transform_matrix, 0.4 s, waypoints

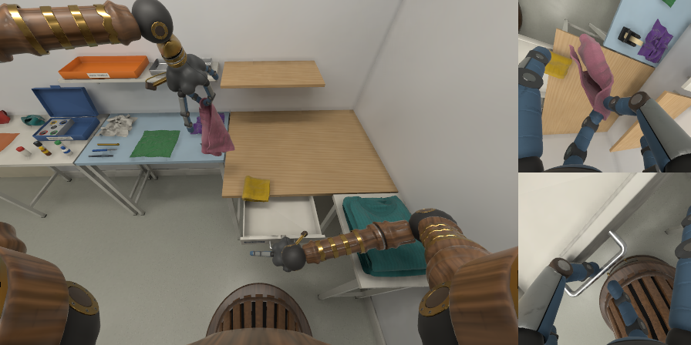R 366 -114 708, 31 1 -95, -95 -2 -31, 27, tips 0 -26 179, 144 0 159, 0 21 179, -146 0 158. L 744 203 1263, 36 -12 -93, 35 94 1, 0, tips 0 11 176, 116 0 177, 1 -9 175, -115 0 177. Base. Head 0 52. Camera 112 0 1656, 61 0 -79, 0 -100 0
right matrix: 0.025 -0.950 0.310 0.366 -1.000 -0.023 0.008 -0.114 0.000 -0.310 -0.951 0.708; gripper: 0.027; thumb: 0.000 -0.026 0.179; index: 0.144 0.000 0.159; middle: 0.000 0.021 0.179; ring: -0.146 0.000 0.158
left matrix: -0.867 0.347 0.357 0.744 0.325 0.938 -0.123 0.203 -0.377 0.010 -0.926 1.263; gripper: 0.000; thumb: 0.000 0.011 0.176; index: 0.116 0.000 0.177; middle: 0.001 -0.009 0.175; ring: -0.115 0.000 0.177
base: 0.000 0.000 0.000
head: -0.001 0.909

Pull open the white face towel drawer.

right matrix: 0.025 -0.945 0.325 0.365 -1.000 -0.023 0.009 -0.113 -0.001 -0.325 -0.946 0.747; gripper: 0.017; thumb: 0.000 -0.019 0.176; index: 0.145 0.000 0.158; middle: 0.000 0.017 0.177; ring: -0.145 0.000 0.158
left matrix: -0.867 0.347 0.357 0.743 0.325 0.938 -0.123 0.203 -0.378 0.009 -0.926 1.264; gripper: 0.001; thumb: 0.000 -0.010 0.161; middle: 0.000 0.021 0.152
head: 0.000 0.909
